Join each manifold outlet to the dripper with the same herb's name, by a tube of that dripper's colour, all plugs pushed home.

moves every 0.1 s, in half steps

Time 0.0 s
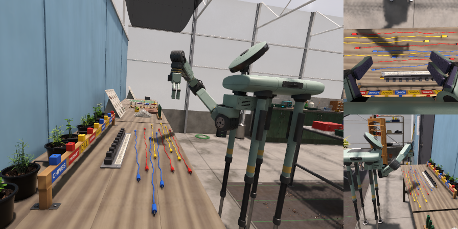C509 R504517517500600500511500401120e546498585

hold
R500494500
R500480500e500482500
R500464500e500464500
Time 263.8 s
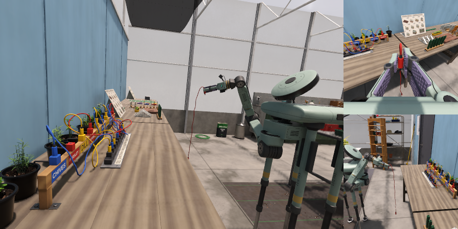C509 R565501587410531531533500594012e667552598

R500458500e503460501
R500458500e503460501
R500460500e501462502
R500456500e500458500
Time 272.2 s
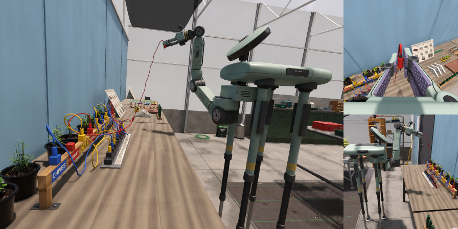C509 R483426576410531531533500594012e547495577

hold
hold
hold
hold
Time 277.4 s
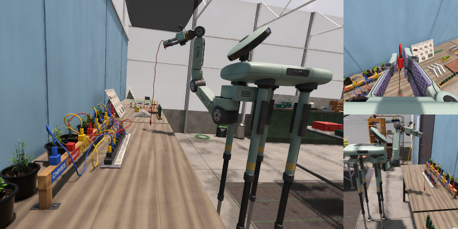C509 R483426576410531531533500594012e547495578

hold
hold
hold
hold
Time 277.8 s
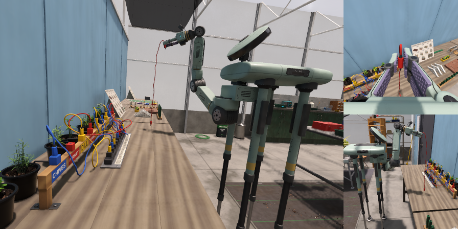C509 R483426576410531531533500594012e547495578

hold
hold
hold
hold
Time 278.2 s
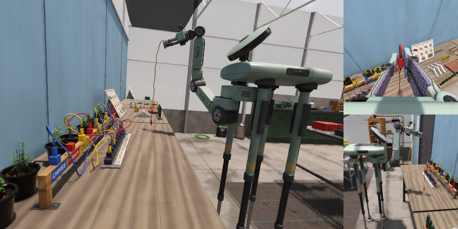C509 R483426576410531531533500594012e547495578

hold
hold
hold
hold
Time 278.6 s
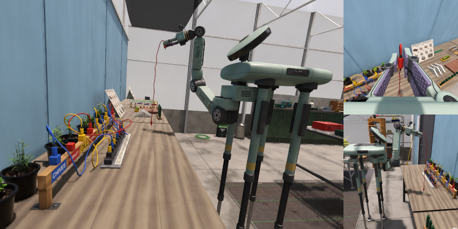C509 R483426576410531531533500594012e547495578

R497524491e514518516
R489552476501502502500e533536533
R481580458502506506500e554548544
R471594438503508508500e564544541
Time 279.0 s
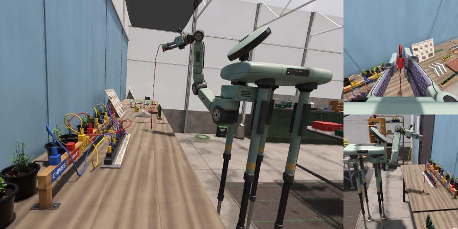C509 R481435572410529534535500594012e553500583

R465604421503508509500e540540528
R462600414503508509500e500532511
R458594407503510509500e485514501
R456590403503510508500e491488493
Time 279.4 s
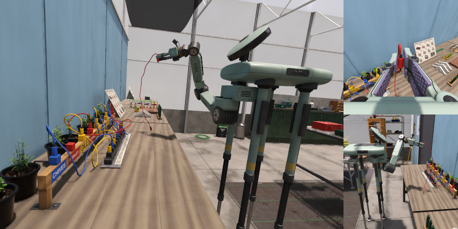C509 R473455555411521541542500591012e557507586

R458588400503508508500e480478486
R458586400503506508500e458480479
R456584401502502506500
R455586399501500504500
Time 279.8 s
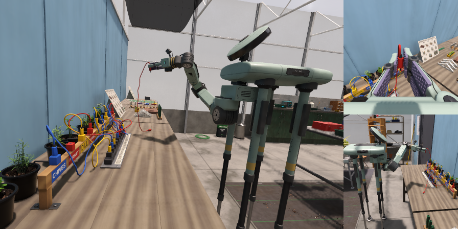C509 R464473535412515546547500589012e549503582

R457584399501496504500
R457586399501494504500
R455588399501490504500
R456586401501488504500
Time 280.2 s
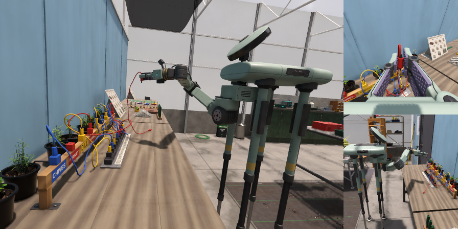C509 R454491515411511543543500590012e534501574

R458588402501484504500
R458592402501478504500
R460596406501474504500
R462598412501470504500
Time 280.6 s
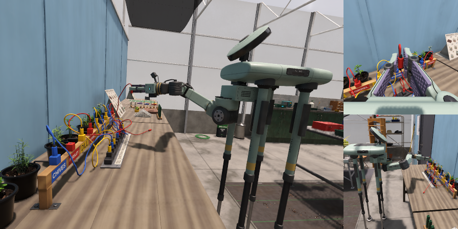C509 R445510495405508531531500595012e520505565

R463604416501466504500e461566486
R465610421501464504500e469578496
R471616432501464504500e482574502
R475620443499464504500
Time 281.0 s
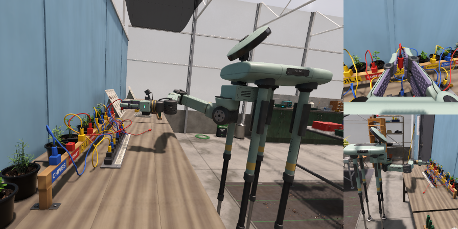C509 R438532479400505508508500600012e513519563

R480628456499468503500
R485624471501474502500
R492606484501484502500
R496578495500492500500
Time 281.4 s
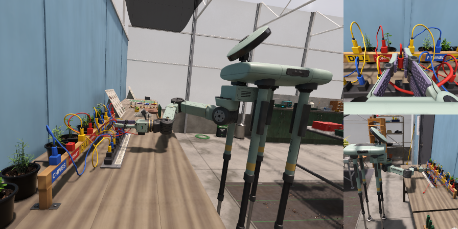C509 R435554472400502491491500600012e512533564

R499544498
R501516502
hold
hold
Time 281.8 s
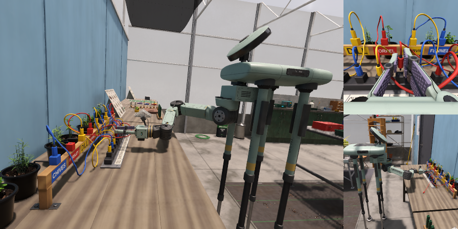C509 R435562471401503489489500599012e512537564

hold
R498500501
hold
hold
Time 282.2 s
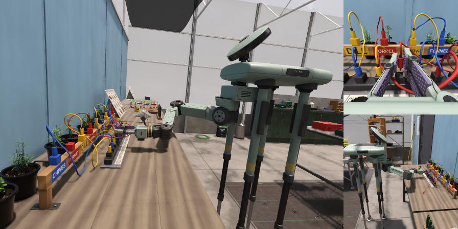C509 R435562472401503489489500599012e512537564

hold
hold
hold
hold
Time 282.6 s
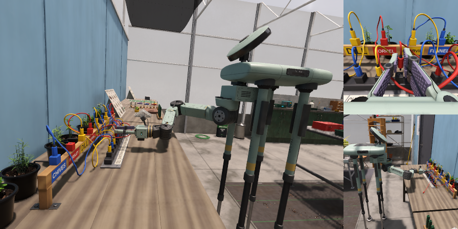C509 R435562472401503489489500599012e512537564

hold
hold
hold
hold
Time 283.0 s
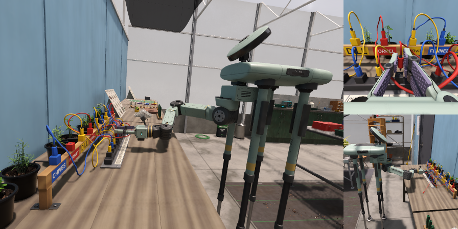C509 R435562472401503489489500599012e512537564

hold
hold
R501502497503500501500
R502504493504500501500
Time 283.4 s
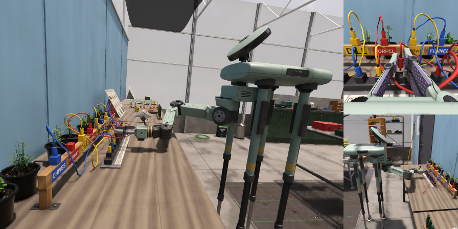C509 R435562471401503489489499599012e512537564

R502508493
R501512497502500499500
R500518500
R500520500
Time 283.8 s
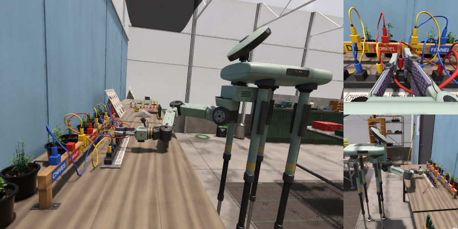C509 R435564471401503489489498599012e511538563

R500522500
R500524500
R500530500
R500534500
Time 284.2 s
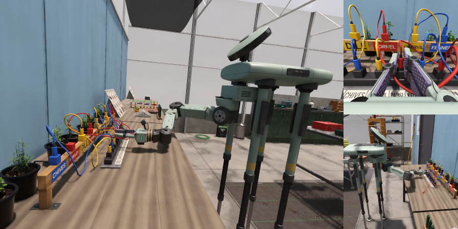C509 R435567471401500489489498599012e511540562

R500536500
R498540501
R498542501
R497544499
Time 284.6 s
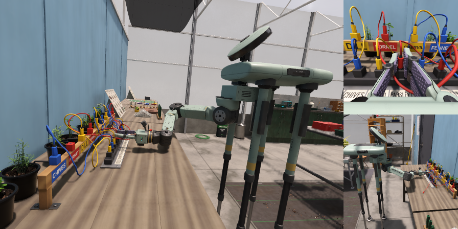C509 R435567471401498489489498599012e511542562

R497544499
hold
R498536501
hold
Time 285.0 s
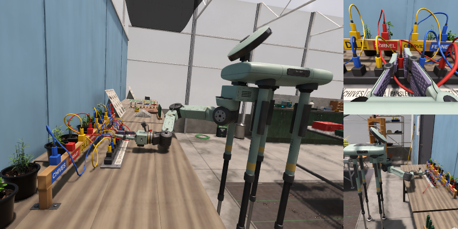C509 R435568471401498489489498599012e511543562

R498534501
R498526501
R498516501
R498506501
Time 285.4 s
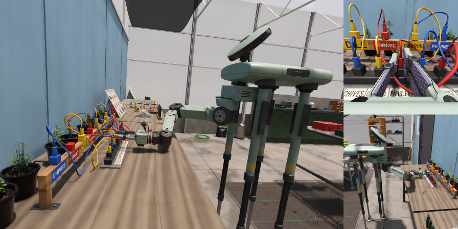C509 R435568471401499489489498599012e511542562

R498496501e501480502
R498494501e500484500
Re500490500
R500494500
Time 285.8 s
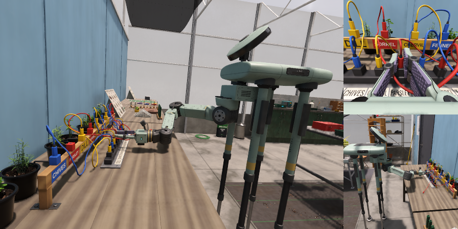C509 R435568471401503489489498599012e511540563

hold
R500500500
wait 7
R500500500500500500510
hold
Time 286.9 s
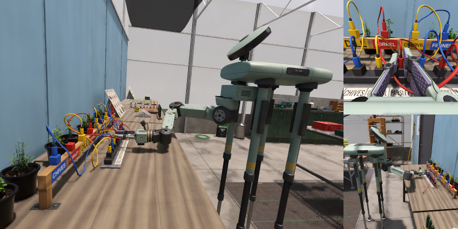C509 R435568471401503489489498599013e511540562

hold
hold
hold
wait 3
R502500499
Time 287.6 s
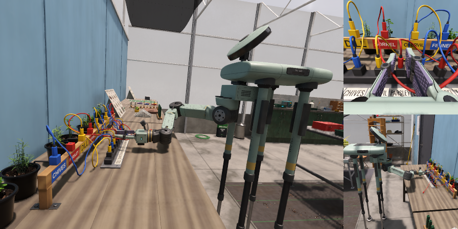C509 R435568471401503489489498599022e511540562

hold
hold
R504500501
R525494504
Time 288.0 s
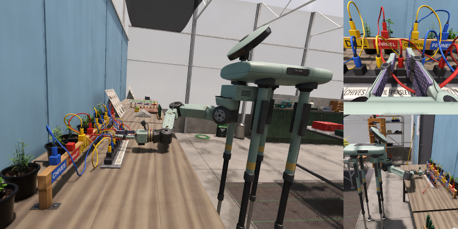C509 R436568471401503489489498599023e511540563

R543488506
R534490505e502474506
Re491460493
R500500500e486448484
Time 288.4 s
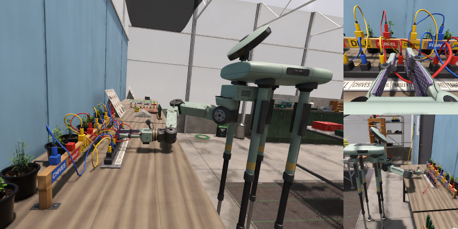C509 R441566471401503489489498599022e512535563

R500490500500500500497
R505464502500496500500
R510438509497488499500
R514412522499472496500
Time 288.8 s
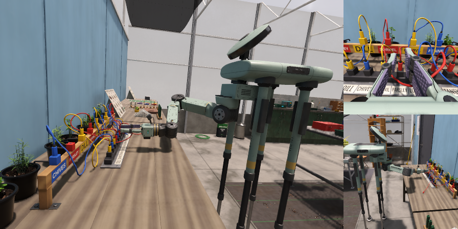C509 R442560472401503485485498599019e514526565

R519408534501456496500
R520424544502448493500e661420599
R522446554502444489500
R521462565507444485500
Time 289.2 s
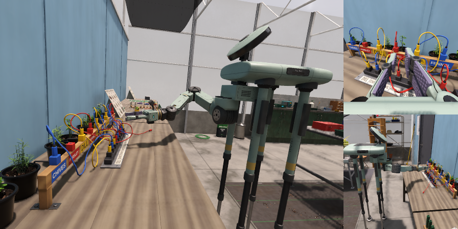C509 R447543481414510450450500586019e543510582

R521472575511446483500
R520482586517450481500
R521492599524454479500
R520498610529460475500
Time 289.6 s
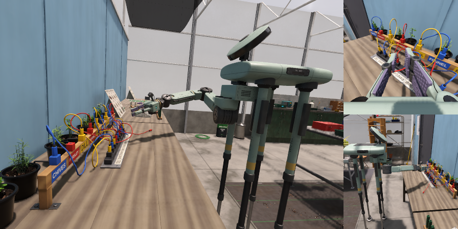C509 R452540499438530427424499565020e566510589

R522502620535466473500
R521508622539474473500e514454486
R520510627546480473500e504466488
R519516623547488472500e494488494
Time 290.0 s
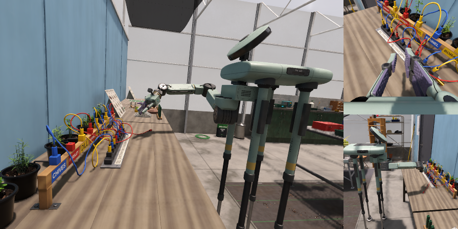C509 R457541521457556429414500552019e570502587

R517520624549494472500e487500498
R516524622549500472500e480504499
R516526622552502473500e476504498
R518530619552504473500e469506496
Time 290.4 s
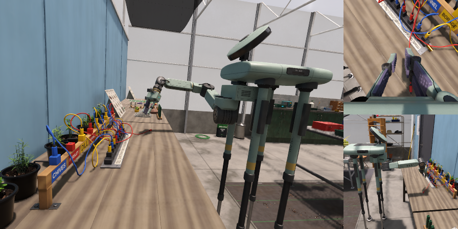C509 R461545545472583452413500550019e567503587

R515534613551504471500e466502493
R515540612551504471500e461498491
R515552605550500473500e460512495
R514574599546498475500e463520498
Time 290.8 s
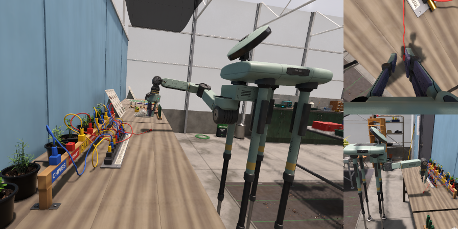C509 R466555570492599487414500551019e561504586

R510588581539496478500
R506584551525496487500
R502566523513496495500
R500536506
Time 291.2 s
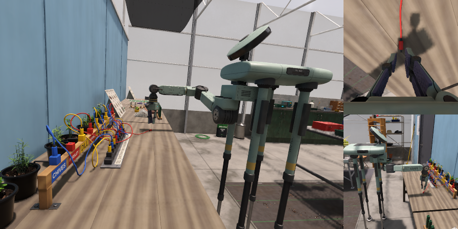C509 R467569579501600501413500549019e557508587

hold
hold
hold
R487534475
R475564456502498499500
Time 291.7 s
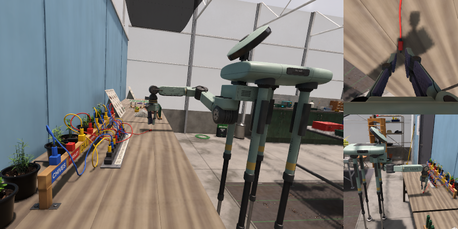C509 R467572578501600502413500549020e556509587

R479568461
R491542486
R500522500
R500512500
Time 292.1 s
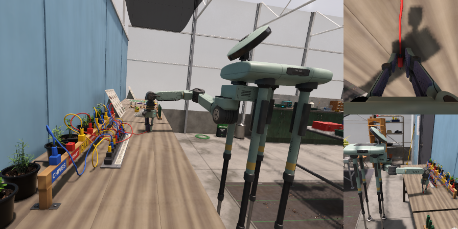C509 R464582573501600503412500548019e551513587

hold
hold
R500500500500500500481
hold
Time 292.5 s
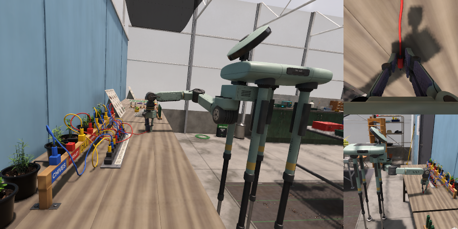C509 R464583573501600503412500548019e552514587

hold
hold
hold
hold
